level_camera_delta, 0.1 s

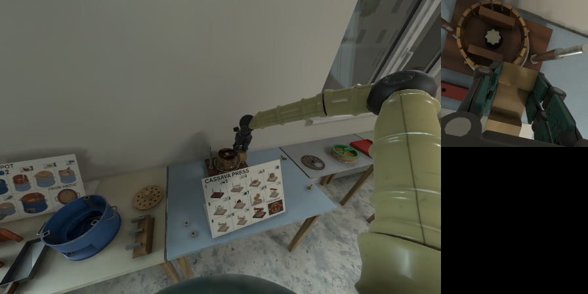R 119 567 728, -8 96 28, 96 0 29, 43. Base. Camera 779, 0 60 80, 100 0 0

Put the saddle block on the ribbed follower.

R456490519500501500490 B500500500
